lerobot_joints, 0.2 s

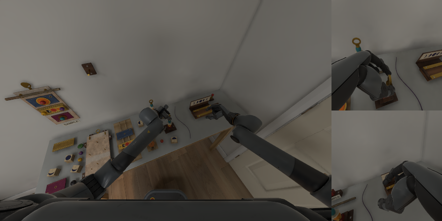R joints -7 65 -23 116 34 -18 80, 549 -261 199, 26 68 -68, 95 -29 7, 21, tips 16 20 123, 26 72 125, 6 44 75, -13 40 66. L joints 12 14 -39 103 4 -61 85, 563 -18 153, 9 -65 -76, -92 -34 19, 14, tips 17 -26 124, 25 -67 125, 6 -45 63, -14 -43 56. Torso joints 758. Base. Head 0 50. Camera 128 -1 729, 64 0 -77, 0 -100 0
{"right_j1.pos": -6.7, "right_j2.pos": 65.3, "right_j3.pos": -23.4, "right_j4.pos": 116.0, "right_j5.pos": 33.7, "right_j6.pos": -17.9, "right_j7.pos": 80.0, "right_grip.pos": 22, "right_thumb_x.pos": 16.3, "right_thumb_y.pos": 20.5, "right_thumb_z.pos": 123.2, "right_index_x.pos": 25.8, "right_index_y.pos": 71.7, "right_index_z.pos": 124.8, "right_middle_x.pos": 5.6, "right_middle_y.pos": 44.1, "right_middle_z.pos": 74.7, "right_ring_x.pos": -13.1, "right_ring_y.pos": 40.2, "right_ring_z.pos": 66.4, "left_j1.pos": 12.1, "left_j2.pos": 14.1, "left_j3.pos": -38.7, "left_j4.pos": 103.1, "left_j5.pos": 4.2, "left_j6.pos": -60.9, "left_j7.pos": 84.9, "left_grip.pos": 14, "left_thumb_x.pos": 16.9, "left_thumb_y.pos": -25.6, "left_thumb_z.pos": 123.8, "left_index_x.pos": 25.3, "left_index_y.pos": -66.8, "left_index_z.pos": 124.8, "left_middle_x.pos": 5.6, "left_middle_y.pos": -44.7, "left_middle_z.pos": 63.5, "left_ring_x.pos": -13.5, "left_ring_y.pos": -42.6, "left_ring_z.pos": 56.0, "t1.pos": 758.3, "forward.pos": 0.0, "left.pos": 0.0, "turn_left.pos": 0.0, "pan.pos": 0.0, "tilt.pos": 49.9}

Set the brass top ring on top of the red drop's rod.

{"right_j1.pos": -6.7, "right_j2.pos": 65.4, "right_j3.pos": -23.4, "right_j4.pos": 116.0, "right_j5.pos": 33.7, "right_j6.pos": -17.8, "right_j7.pos": 79.9, "right_grip.pos": 22, "right_thumb_x.pos": 16.3, "right_thumb_y.pos": 20.4, "right_thumb_z.pos": 123.3, "right_index_x.pos": 25.9, "right_index_y.pos": 71.8, "right_index_z.pos": 124.8, "right_middle_x.pos": 5.6, "right_middle_y.pos": 43.9, "right_middle_z.pos": 74.2, "right_ring_x.pos": -13.2, "right_ring_y.pos": 40.2, "right_ring_z.pos": 66.6, "left_j1.pos": 12.3, "left_j2.pos": 13.8, "left_j3.pos": -38.8, "left_j4.pos": 102.9, "left_j5.pos": 4.1, "left_j6.pos": -60.9, "left_j7.pos": 85.0, "left_grip.pos": 0, "left_thumb_x.pos": 19.3, "left_thumb_y.pos": -36.2, "left_thumb_z.pos": 121.5, "left_index_x.pos": 24.4, "left_index_y.pos": -56.3, "left_index_z.pos": 122.0, "left_middle_x.pos": 5.6, "left_middle_y.pos": -44.8, "left_middle_z.pos": 63.5, "left_ring_x.pos": -13.4, "left_ring_y.pos": -42.1, "left_ring_z.pos": 56.2, "t1.pos": 758.3, "forward.pos": 0.0, "left.pos": 0.0, "turn_left.pos": 0.0, "pan.pos": 0.1, "tilt.pos": 49.8}
